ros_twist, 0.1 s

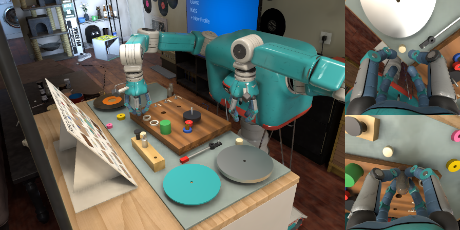R 546 -58 97, 0 0 -100, -47 -88 0, 15, tips 0 -14 123, 15 0 123, 0 15 123, -15 0 122. L 325 240 137, 0 0 -100, 100 9 0, 31, tips 0 23 123, 22 0 123, 0 -22 123, -23 0 123. Base. Camera 883 797 584, -42 -76 -49, -86 52 -6

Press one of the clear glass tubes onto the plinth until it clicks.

right_twist: {linear: {x: -0.110, y: 0.101, z: 0.030}, angular: {x: 0.00, y: 0.00, z: 0.00}}
right_gripper: {position: 0.001}
right_thumb: {thumb_x: 0.000, thumb_y: 0.000, thumb_z: 0.000}
right_index: {index_x: 0.000, index_y: 0.000, index_z: 0.000}
right_middle: {middle_x: 0.000, middle_y: 0.000, middle_z: 0.000}
right_ring: {ring_x: 0.000, ring_y: 0.000, ring_z: 0.000}
left_twist: {linear: {x: 0.000, y: 0.000, z: 0.000}, angular: {x: 0.00, y: 0.00, z: 0.00}}
left_gripper: {position: 0.032}
left_thumb: {thumb_x: 0.000, thumb_y: 0.000, thumb_z: 0.000}
left_index: {index_x: 0.000, index_y: 0.000, index_z: 0.000}
left_middle: {middle_x: 0.000, middle_y: 0.000, middle_z: 0.000}
left_ring: {ring_x: 0.000, ring_y: 0.000, ring_z: 0.000}
cmd_vel: {linear: {x: 0.000, y: 0.000}, angular: {z: 0.00}}
